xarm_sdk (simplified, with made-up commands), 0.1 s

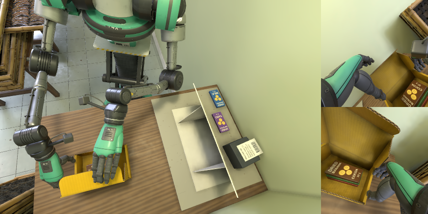R 639 -92 924, -5 18 -98, 97 23 -1, 53, tips 15 13 124, 21 80 125, 4 81 125, -12 81 122, -27 83 110. L 602 63 1077, 50 -1 -87, -87 4 -50, 96, tips 15 12 123, 21 -106 124, 4 -106 125, -13 -107 121, -27 -101 104. Base. Camera 625 184 1606, -42 7 -91, -9 99 12
right.set_servo_cartesian([639.4, -91.6, 924.4, -179.6, -10.6, 103.1])
right.set_gripper_position(466)
right.move_thumb(14.6, 12.6, 123.9)
right.move_index(20.8, 79.6, 125.2)
right.move_middle(4.1, 80.7, 125.2)
right.move_ring(-12.4, 81.3, 121.6)
right.move_little(-27.2, 83.0, 109.5)
left.set_servo_cartesian([602.0, 63.0, 1076.8, -150.0, 0.3, -92.2])
left.set_gripper_position(850)
left.move_thumb(14.8, 12.0, 122.9)
left.move_index(21.0, -105.9, 123.9)
left.move_middle(4.0, -105.5, 124.9)
left.move_ring(-12.5, -107.3, 121.2)
left.move_little(-27.2, -101.1, 104.0)
base.move(0.0, 0.0, 0.0)

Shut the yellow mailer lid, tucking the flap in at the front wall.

right.set_servo_cartesian([638.6, -93.1, 914.9, -179.8, -10.3, 103.1])
right.set_gripper_position(483)
right.move_thumb(11.1, 11.2, 123.9)
right.move_index(21.6, 80.6, 125.2)
right.move_middle(4.1, 80.6, 125.2)
right.move_ring(-12.4, 81.5, 121.6)
right.move_little(-27.4, 82.7, 109.5)
left.set_servo_cartesian([616.0, 65.4, 1080.7, -159.5, 0.2, -94.2])
left.move_thumb(14.8, 12.2, 123.5)
left.move_index(21.3, -106.5, 124.1)
left.move_middle(4.0, -106.0, 124.8)
left.move_ring(-12.5, -107.2, 121.2)
left.move_little(-27.7, -103.8, 102.3)
